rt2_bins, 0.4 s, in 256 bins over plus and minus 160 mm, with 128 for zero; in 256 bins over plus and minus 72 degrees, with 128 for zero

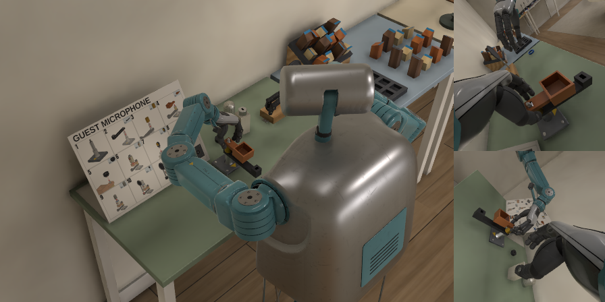R 462 -284 174, 38 17 -91, 43 84 34, 50, tips 15 14 124, 24 79 125, 7 79 126. L 518 -111 106, -9 -1 -100, 0 100 -1, 37, tips 15 -21 124, 24 -73 125, 6 -73 125. Base. Camera -507 873 1379, 53 -50 -68, -69 -72 0

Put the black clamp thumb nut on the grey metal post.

0 133 132 127 127 129 128 122 128 128 128 128 128 128 128 128 128 128 131 149 126 129 131 157 128 128 128 128 128 128 128 128 128 128 128 128
